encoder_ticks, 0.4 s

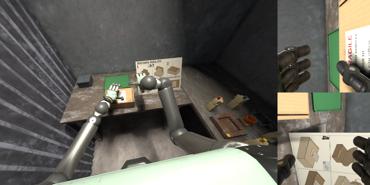R joints 24 3 -10 115 -67 -90 76, 630 -110 204, 74 4 -67, 67 3 74, 89, tips 0 -54 145, 23 53 147, 0 53 147, -23 52 147. L joints 8 18 -26 106 -4 -30 21, 663 67 135, 89 -38 -26, -24 10 -97, 39, tips 0 29 145, 23 -28 146, 0 -27 146, -23 -28 146. Torso joints 801. Base. Camera 130 -12 675, 65 -11 -75, -17 -99 0
2319,2080,1933,3352,1281,1029,2913,89,0,-54,145,23,53,147,0,53,147,-23,52,147,2138,2251,1749,3252,2007,1707,2288,39,0,29,145,23,-28,146,0,-27,146,-23,-28,146,801,0,0,2048

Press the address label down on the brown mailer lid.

2321,2081,1932,3350,1282,1030,2914,90,0,-55,145,23,53,147,0,53,147,-23,53,147,2062,2277,1747,3337,2041,1701,2267,43,0,33,146,23,-28,146,0,-27,146,-23,-27,146,801,0,0,2048
